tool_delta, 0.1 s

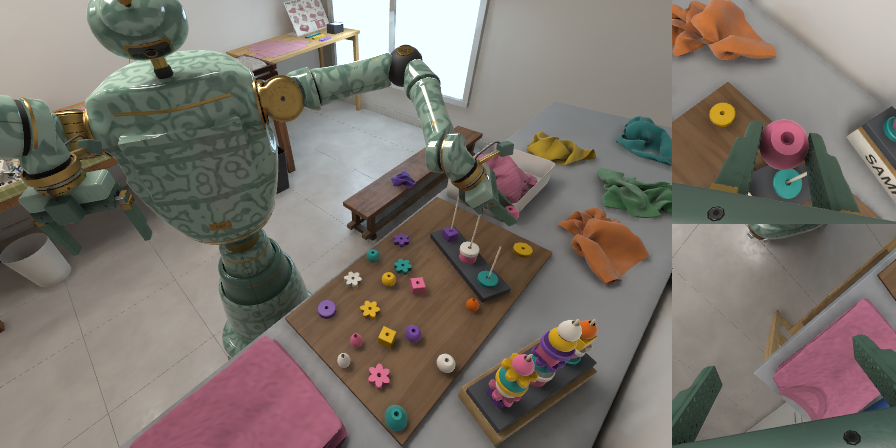R -427 363 386, 0 100 0, 98 0 22, 110. L 342 503 535, 71 68 -20, -27 -1 -96, 36. Base. Camera 733, -6 68 73, 100 9 0

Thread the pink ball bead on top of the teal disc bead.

R500500500 L469533488509500492488 B500500500
